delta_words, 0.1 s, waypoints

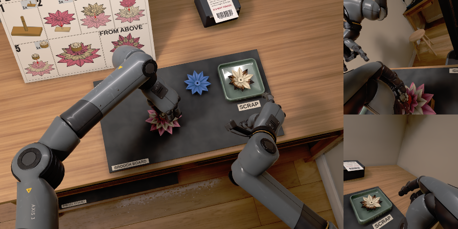R 247 1138 413, -16 90 41, 70 -19 69, 58, tips 16 -4 124, 28 97 125, 6 44 75, -13 40 66. L -10 1195 428, 4 100 -2, -84 4 54, 15, tips 17 -31 123, 25 -64 125, 6 -61 123, -13 -41 59. Camera 1280, 1 94 33, 100 -1 0

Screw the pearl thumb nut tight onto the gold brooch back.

R left 1 tipaway 0 close 1t500500500i500499500m500500500r500500500 L left 1 near 1 tipnear 1 cw 11 open 3t500501500i500498500m500498500r500500500
